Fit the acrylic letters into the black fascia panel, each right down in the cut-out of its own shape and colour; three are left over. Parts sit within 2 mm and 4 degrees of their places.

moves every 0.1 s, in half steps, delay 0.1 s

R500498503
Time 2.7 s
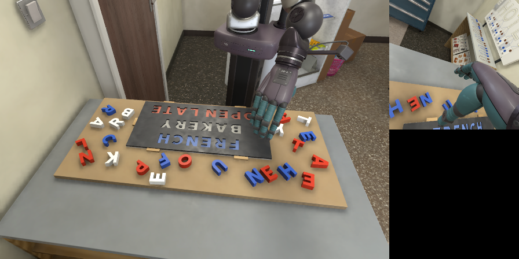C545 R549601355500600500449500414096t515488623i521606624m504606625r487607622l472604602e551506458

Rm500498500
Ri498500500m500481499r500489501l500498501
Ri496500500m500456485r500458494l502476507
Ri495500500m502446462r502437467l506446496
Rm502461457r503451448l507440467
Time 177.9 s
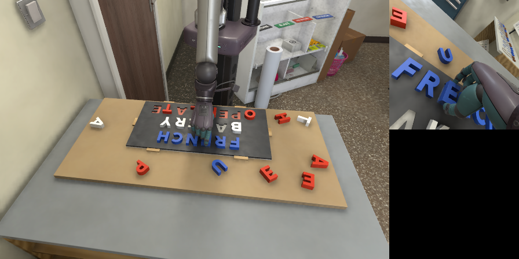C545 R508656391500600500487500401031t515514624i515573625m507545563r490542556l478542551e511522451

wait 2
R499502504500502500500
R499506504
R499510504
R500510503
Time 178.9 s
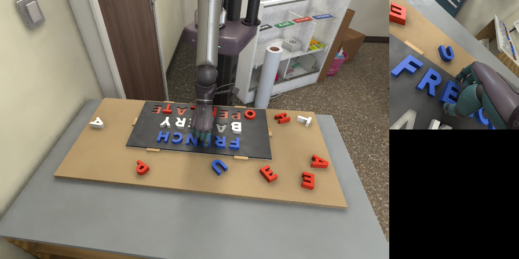C545 R507659391500600500486500401031t515514624i515573625m507545563r490542556l478542551e511524450

R500500503
hold
hold
Rt500507499i501493499
R500496503t500501500i500499500
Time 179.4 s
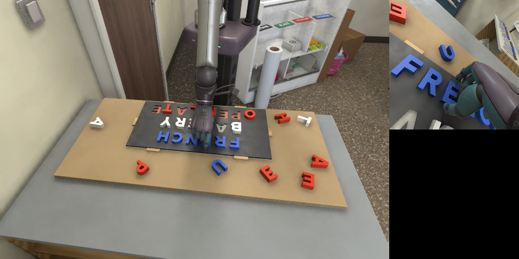C545 R507659391500600500486500401031t515513624i515574625m507545563r490542556l478542551e511525449

Rt500498500i500502500
R500494503t500496500i500504500
R499492501t500494500i500509500m500499503r500499502l500499501
R499488501t500496500m500499506r501497503l501497503
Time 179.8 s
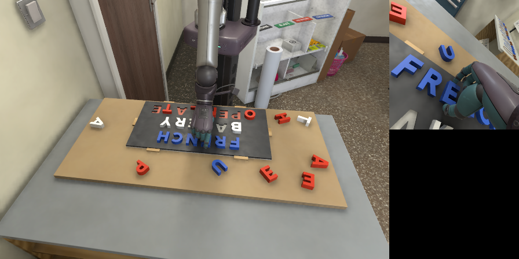C545 R508659391500600500486500401036t515510624i515577625m507545563r490542556l478542551e511525449

R499476501t500501500m500500506r500499506l500499504
R503462503500498500500i500501500m500500506r500500504l500499503
R518458499500492500500m500500505r500500503l500501504
R542464492500484500500r500500502l501499504
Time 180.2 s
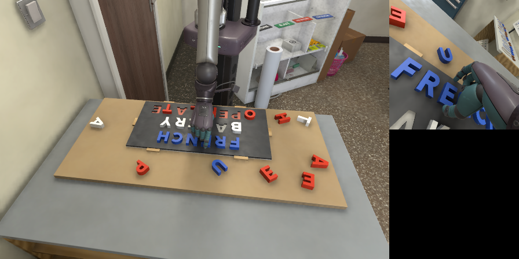C545 R508655391500600500487500401039t515509624i515584625m507544571r490540562l478540555e511522451

R575476482500472500500r500500502l501499504
R602488475500462500500m500500501r500500502
R619494472500456500500r500500502
R627498469500452500500r500500502
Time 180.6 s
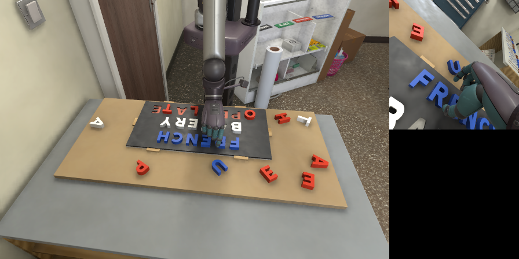C545 R519652388500600500502500400039t514510624i515583625m507544574r490540564l479539559e513520453

R630498469499452499500
R630498469499452499500
R630496469499452499500
R630498469500450500500
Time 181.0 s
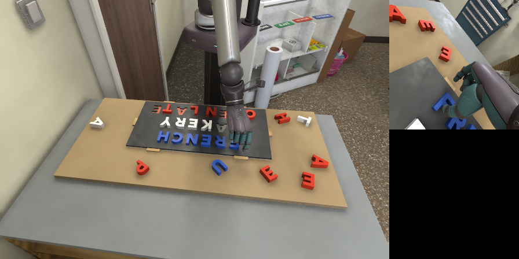C545 R542652382500600500531500405039t514510624i515583625m507544574r490540566l479539560e515524450

R632498467500450500500
R632498467500450500500
R629496467499452499500
R629496467499452499500
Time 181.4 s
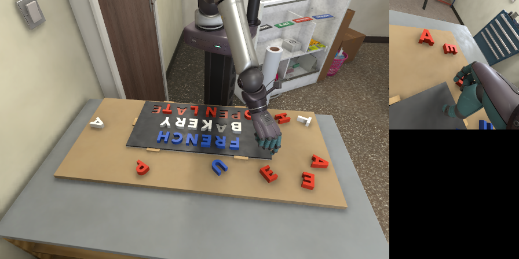C545 R561652377499600500553501415039t514510624i515583625m507544574r490540566l479539560e515529446

R629496467499452499500
R629498467499452499500
R629498467500452497500
R627498469500452497500
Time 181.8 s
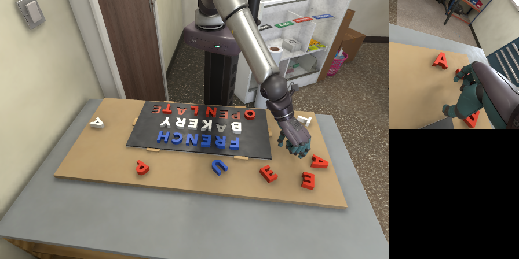C545 R581652372499600500573501432039t514510624i515583625m507544574r490540566l479539560e515540440

R619502472499456499500
R605508475499460499500
R581514482499470499500
R558516487500478500500
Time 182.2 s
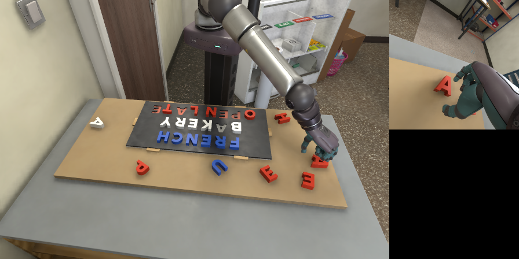C545 R601653366500600500588500453039t514510624i515583625m507544574r490540566l479539560e522560434

R534512494
hold
R504500501499498499500
R500498503
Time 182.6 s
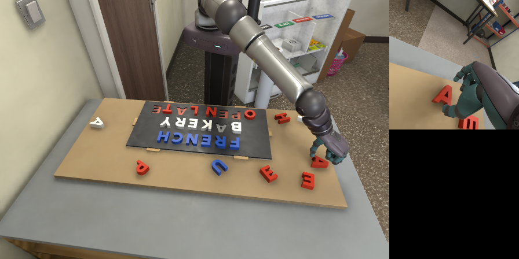C545 R606655365500600500591500458039t514510624i515583625m507544574r490540566l479539560e526565433

hold
hold
R500514503t500504500i500495500
R500528503
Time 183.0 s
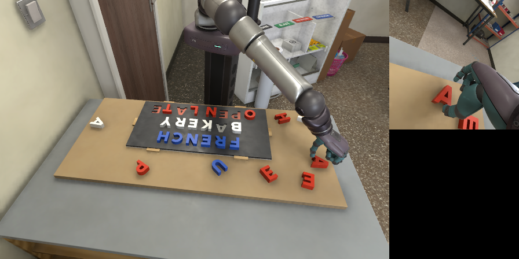C545 R606655365500600500591500458037t515511624i515582625m507544574r490540566l479539560e525565433

R500534503t500504500i500495500
R500526503t500504500i500495500
R500516503i500495500
Rt500504500i500495500
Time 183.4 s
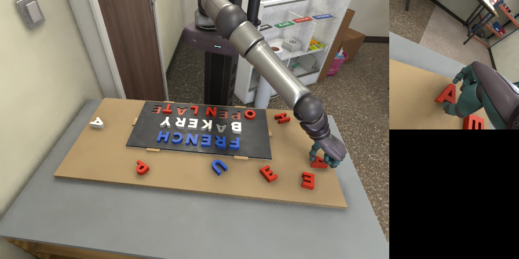C545 R606660365500600500591500458029t514516624i515575625m507544574r490540566l479539560e526569433

Rt500504500i500495500
Rt500504500i500495500
Rt501500500i500499500
Rt501505499i501495499r500500499l500500499
Rt501510499i501490498m500500497r500500497l500500498
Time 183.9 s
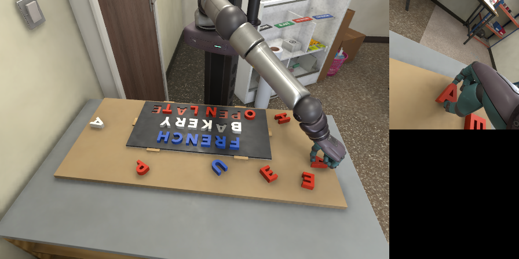C545 R606660365500600500591500458025t515518625i515572626m507544574r490540566l479539560e526569433

Rt501513498i502487497l501500497
Rm500500497r500500497
Rt500514497i501486497m500500497r500500497l501501497
R500494503i501486497m500500497r500500497
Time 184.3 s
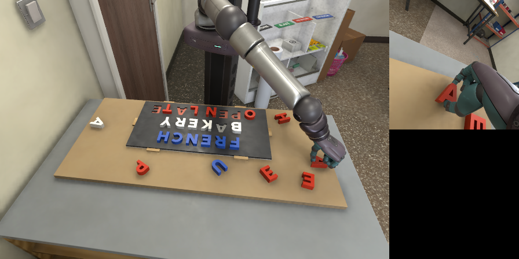C545 R606660365500600500591500458023t515519624i516571625m507544571r490540562l479539557e526569433

R499474504m500500497r500500497l500500498
R496452504t501513498m500500497r500500497l500500498
R479444513500504500500
R458452525500512500500m500500497r500501498l500501498
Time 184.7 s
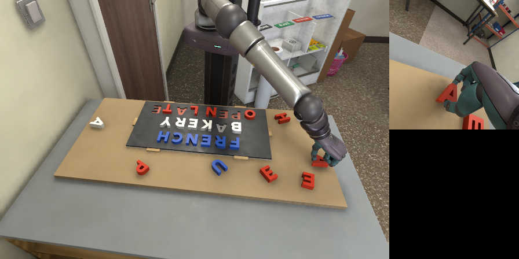C545 R606656365500600500591500458023t515519624i515571625m507544567r490540559l479540553e525564433

R426466542500522500500
R401476559500528500500
R381486571500534500500m500501498r499501499l500501499
R374492575503536500500
